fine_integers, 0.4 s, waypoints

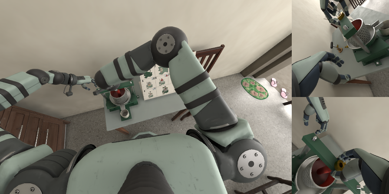R 460 134 222, 0 1 -100, 99 14 1, 28, tips 13 18 105, 20 58 106, 6 58 105, -8 36 47. L 510 305 172, 1 0 -100, -51 86 -1, 35, tips 12 -15 105, 20 -63 105, 6 -63 105, -8 -34 56. Base. Head -8 64. Camera 116 -5 738, 43 -6 -90, -14 -99 0
46018,13368,22202,-20580,-23681,-167,2814,1321,1767,10454,2046,5837,10563,562,5845,10535,-819,3572,4690,51042,30485,17206,-8221,30185,-37,3468,1215,-1547,10488,1976,-6279,10527,564,-6270,10545,-824,-3372,5554,0,0,0,-1399,11183

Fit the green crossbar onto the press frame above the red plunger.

45996,13043,24967,-20516,-23719,-132,4027,1324,1144,10458,2044,6565,10566,565,6570,10541,-819,3472,4990,51022,30488,17229,-8224,30183,-21,3458,1222,-1557,10490,1973,-6286,10525,560,-6265,10476,-826,-3372,5565,4,-2,1,-1398,11167
